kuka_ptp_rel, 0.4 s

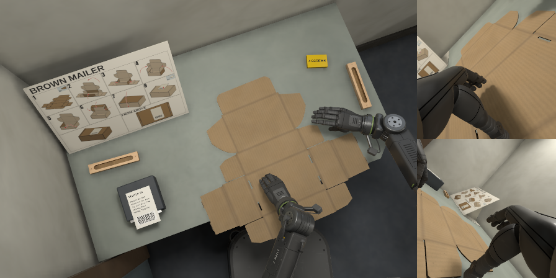R joints 32 20 -37 45 127 -62 -110, 550 -90 822, 19 64 -74, 22 71 67, 81, tips 13 -11 103, 18 89 104, 4 89 105, -11 90 102, -24 88 86. L joints -19 0 -29 112 -36 -69 48, 353 77 784, 0 0 -100, -95 -30 0, 81, tips 13 11 103, 18 -89 104, 3 -90 106, -11 -90 102, -24 -88 86. Torso joints 799. Base. Camera 295 308 2092, 18 -2 -98, -8 -100 1

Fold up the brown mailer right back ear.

L: PTP_REL {A1 0.33, A2 1.24, A3 -0.88, A4 -3.95, A5 -2.82, A6 3.65, A7 4.91}
